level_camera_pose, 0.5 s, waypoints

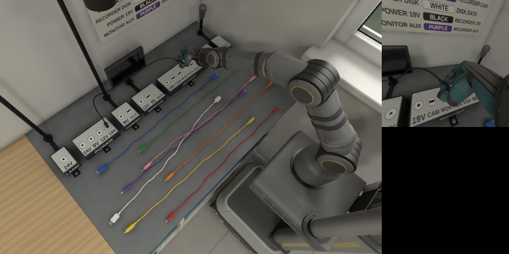R -13 737 642, -61 79 -5, -9 -1 100, 1, tips 14 29 90, 16 47 92, 6 38 53. Base. Camera 1655, 4 90 44, 100 -5 0
R497684410439579495491499600001t500500500i500500500m500500500 B500500500

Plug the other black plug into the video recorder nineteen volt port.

R494685407418554516521503598000t503521486i505479484
